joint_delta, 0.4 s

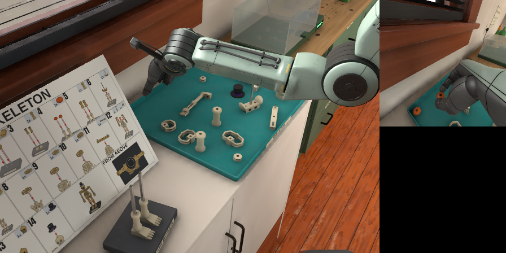R joints -9 13 82 -36 -66 98, 705 -3 116, 46 14 -88, 30 -95 0, 7, tips 19 38 149, 21 76 150, 8 53 79, -13 51 71. Torso joints 748. Camera 165 718 694, 38 -68 -63, -87 -49 0

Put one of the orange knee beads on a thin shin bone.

R443410673575489349493t501509498i501491498m500501497r500501497
